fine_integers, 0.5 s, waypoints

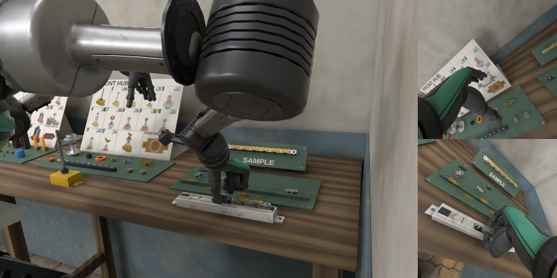R 403 -325 26, 0 0 -100, 99 -11 0, 1, tips 18 35 106, 19 57 107, 7 45 63, -10 43 56, -22 42 51. L 589 25 223, 0 0 -100, -100 0 0, 96, tips 15 12 123, 21 -106 124, 4 -106 125, -13 -107 122, -28 -104 102. Base. Camera -210 -598 370, 86 43 -28, 43 -90 -6
40338,-32521,2577,23342,21000,-50,108,1753,3489,10571,1855,5735,10680,651,4461,6329,-973,4253,5632,-2158,4152,5127,58906,2468,22304,22216,-22208,0,9600,1504,1198,12309,2112,-10567,12423,395,-10620,12530,-1256,-10690,12154,-2814,-10441,10220,0,0,0

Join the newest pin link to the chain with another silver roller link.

40239,-32719,3139,23765,20536,-22,0,1826,4154,10296,1961,5100,10380,651,4481,6407,-965,4185,5683,-2121,4154,5121,58934,2438,22296,22219,-22206,-10,9600,1503,1195,12310,2112,-10563,12425,395,-10616,12531,-1257,-10692,12153,-2815,-10439,10221,-5,2,-1
